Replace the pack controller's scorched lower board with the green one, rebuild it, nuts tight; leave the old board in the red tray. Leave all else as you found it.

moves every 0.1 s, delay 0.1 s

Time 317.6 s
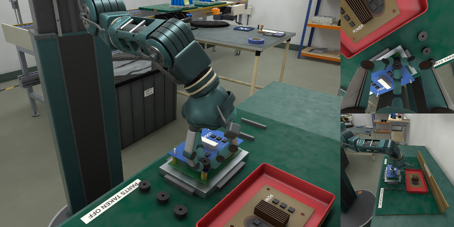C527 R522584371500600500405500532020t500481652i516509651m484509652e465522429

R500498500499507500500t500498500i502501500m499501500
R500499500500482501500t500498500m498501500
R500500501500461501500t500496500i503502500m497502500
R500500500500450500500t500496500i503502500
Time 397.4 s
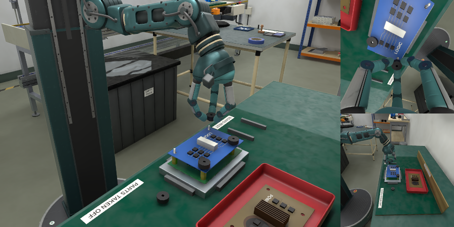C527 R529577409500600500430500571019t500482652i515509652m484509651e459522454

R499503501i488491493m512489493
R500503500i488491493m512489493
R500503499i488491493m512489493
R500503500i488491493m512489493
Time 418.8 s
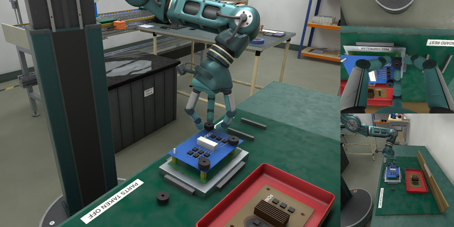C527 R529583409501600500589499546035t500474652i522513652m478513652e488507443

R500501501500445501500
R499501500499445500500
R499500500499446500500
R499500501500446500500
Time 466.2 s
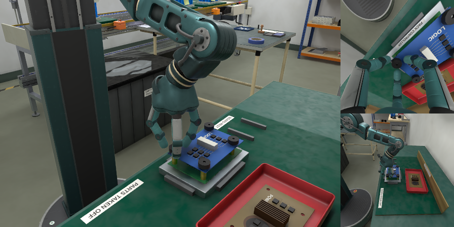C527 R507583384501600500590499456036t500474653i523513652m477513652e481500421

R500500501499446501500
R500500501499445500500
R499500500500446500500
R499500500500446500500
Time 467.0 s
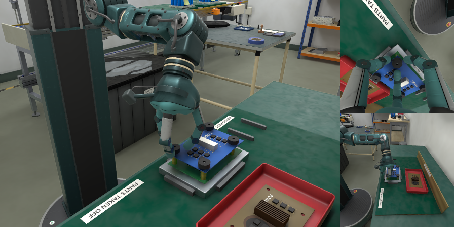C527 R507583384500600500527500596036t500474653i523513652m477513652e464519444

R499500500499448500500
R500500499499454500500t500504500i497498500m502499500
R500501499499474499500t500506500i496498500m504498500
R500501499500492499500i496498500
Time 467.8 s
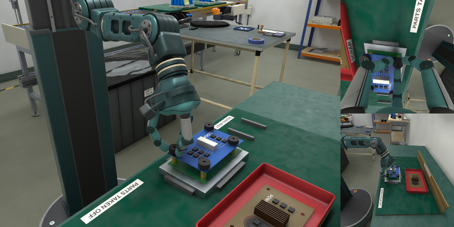C527 R507583384501600500455500589023t500481653i518510653m482510652e454522449

R500501501500504500500
R500501501500522501500t500505498m505497498
R500500501500539501500t500506497i493496496m506497497
R500500501500549500500t500508497i491495496m507496497
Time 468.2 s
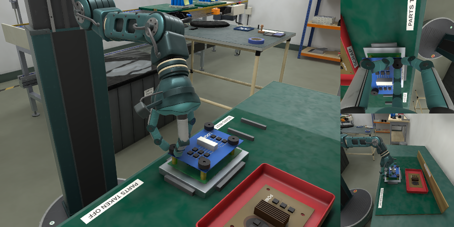C527 R507583384500600500476500597021t500482652i517510652m484509651e456522448

R500500501500553500500t500509496i490494495m508495496
R500500501500555500500t500510496i489493495m509495496
R500500501501556500500t500511495i488493494m510494495
R500500501501556500500
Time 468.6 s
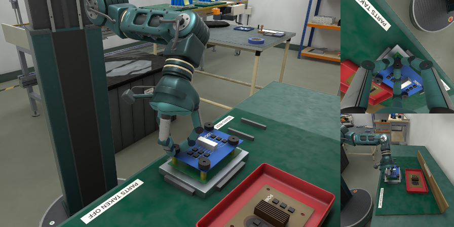C527 R507584384501600500544500590020t500482652i516509651m485509651e465519443

R501500501501555501500
R501499501501555501500
R501499501501555500500
R501500501501555500500
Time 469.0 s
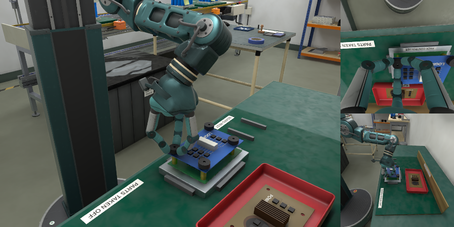C527 R507584384501600499598499518019t500483652i516509651m485509651e476510432

R501499501501555500500
R502499500501555500500
R502499500501555499500
R501499500501555499500
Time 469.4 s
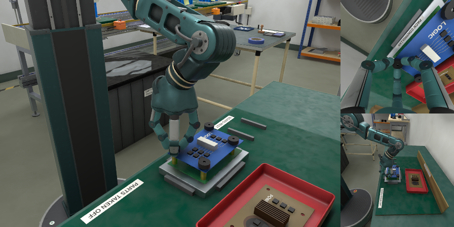C527 R507584384500600499580500439019t500482652i516509651m485509651e481499420

R501499500501555499500
R502499500500555499500
R501499499500555499500
R501500499500555499500
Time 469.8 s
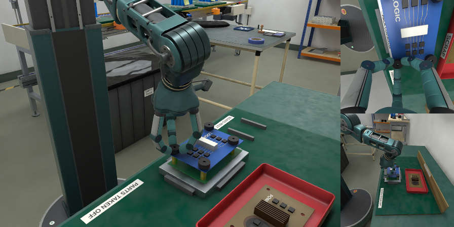C527 R507584384499600499508499400019t500483652i516509651m484509651e474501417

R501500499500555499500
R501499499500555499500
R500499499500555499500i489492494m511493494
R500500499500554499500i489492494m511493494
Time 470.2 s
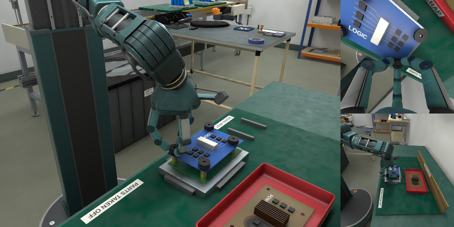C527 R507584384500600500431500427019t500483652i516509651m484509651e463512425

R500500499500554500500i489492494m511493494
R500499499499555500500i489492494m511493494
R500499500499555500500t500509496i491493495m509494495
R499500500500553500500t500504498i496497498m504498498
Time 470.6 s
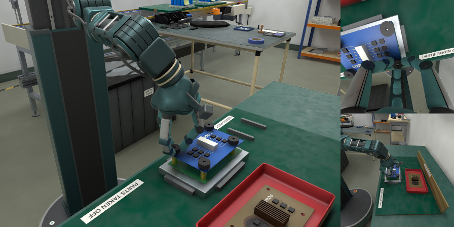C527 R507584384500600500400500502019t500483652i516509652m485509651e455520439

R499500500500551499500t500499500i500500499m499500500
R500499500499536499500t500499500i501501500
R500498500t500499500i502501500m499501500
R500498500500488501500t500498500i502501500m498501500
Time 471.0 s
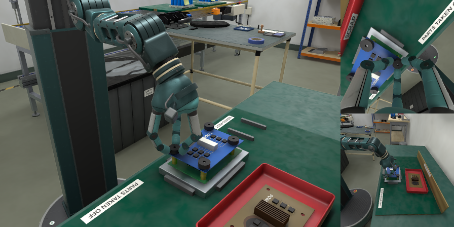C527 R507583384501600500418501558023t500481652i518510652m483510651e453522447

R499499500500466501500t500495500i503502500m496502500
R499500500500453500500t500494500i504502500m495503500
R500501500500447500500m496502501
R501500500500445500500i502501501
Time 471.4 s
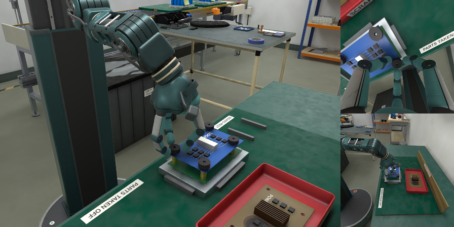C527 R507583384500600499401500510032t500475652i521512652m479512652e454521443

R501500499500446500500t500499500
R500500499500446500500
R500500499501446500500
R500499500501446500500
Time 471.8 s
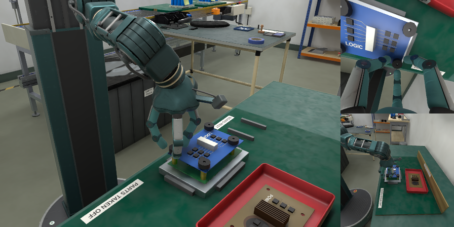C527 R507583384500600499425500433035t500474652i522513653m478513652e459516431

R501499500500445501500
R501500500500445501500
R501499500500445500500
R501499501500446500500
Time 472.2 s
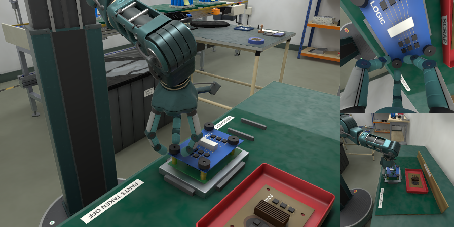C527 R507583384500600499499499400035t500474652i522513653m478513652e470505419

R500500501500446500500
R500500501500446500500
R500500500500446501500
R501500500499446501500
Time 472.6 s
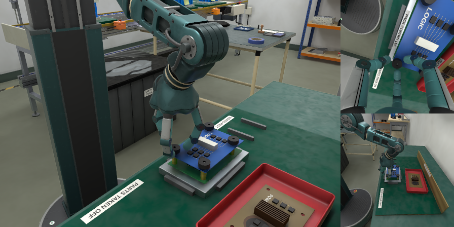C527 R507583384501600500566499425035t500474652i522513653m478513652e479498417

R501500500499445500500
R500500501500446500500
R499500501500446501500
R499500501499446500500
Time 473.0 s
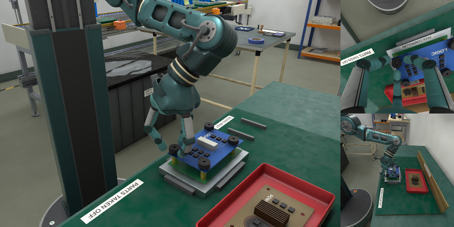C527 R507583384501600500600499497035t500474652i522513653m478513652e479505427

R499500501499446500500
R499500500499445500500
R500500500500445500500
R500500501500446500500
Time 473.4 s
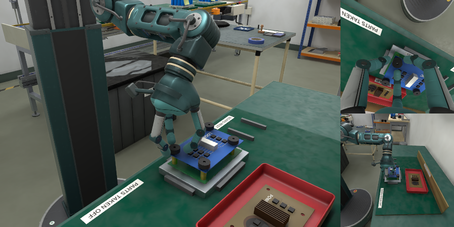C527 R507583384501600500569500572035t500474652i522513653m478513652e469516439

R499501501499446500500
R499501500499447500500
R499500500500449500500
R500500499499456500500t500504500i496498500m503498500
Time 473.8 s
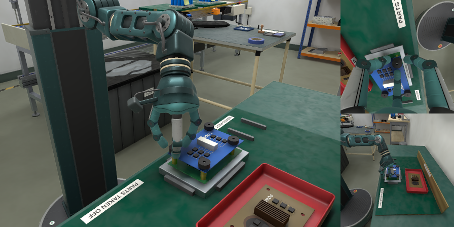C527 R507583384500600500485500599035t500474652i522513653m478513652e458521447

R500501499499475499500t500505500i495497500m504498500
Rt500505500m504497500
R499501500t500505500i496498500m504497500
Rt500502499i496498498m503498499
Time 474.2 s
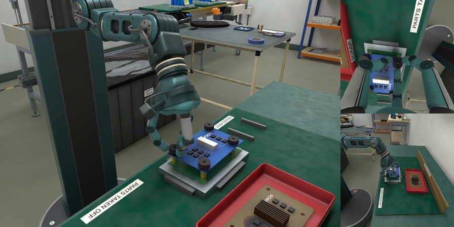C527 R507583384501600500455501589027t500478652i519511653m481511653e454523449

Rt500505498i492495496m507496497
Rt500506497i489494495m509495495
R500500500500506500500i491495496
R500500500500524501500m507496496
R501500500500540501500
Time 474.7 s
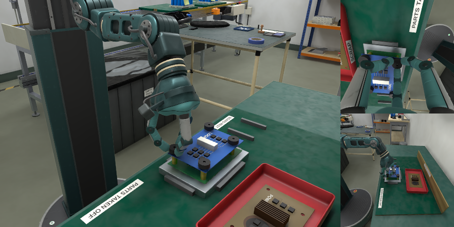C527 R507584384501600500458500591020t500482651i516509652m484509651e454523449

R501500500500549500500i492495496
R501500500500553499500t500506497i490494495m509495496
R501500500500554500500t500508496i489493494m510494495
R501500500501555500500
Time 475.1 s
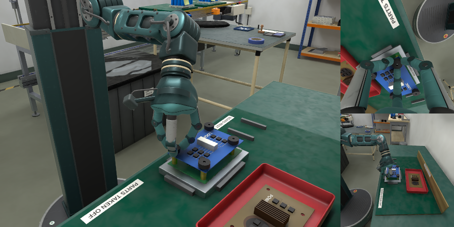C527 R507584384500600500516500599020t500482651i516509652m484509651e462520445

R501499500501555500500
R501499500500554500500m510494495
R501499500500554500500
R500499500501554500500
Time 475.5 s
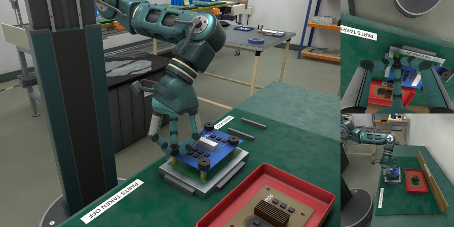C527 R507584384501600500584500555020t500482651i515509652m484509651e474512435

R500499500501554500500
R500499500501554500500
R500499500500555500500
R500499500500555500500
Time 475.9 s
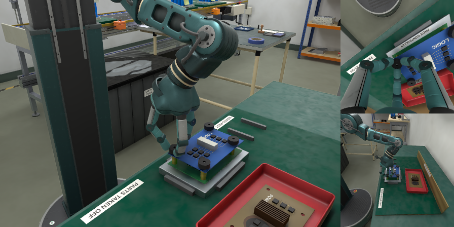C527 R507584384500600500594500466020t500482651i515509651m484509651e481501422

R500499500500554499500
R500499500500554499500
R500499500500554499500
R500499500501554499500t500506497i491494495m508494496
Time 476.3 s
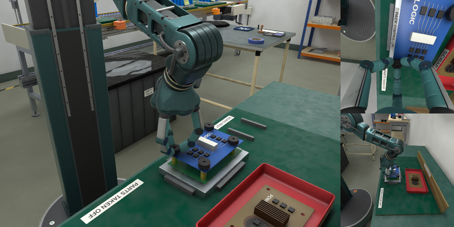C527 R507584384500600499548499412020t500482651i515509651m484509651e477499416

R500499500501555499500t500505498i493495496m506496497
R500499500500555500500m506495497
R500499500500555500500t500506498i492495496m507495496
R500500500500554499500t500507497i490494495m509494495
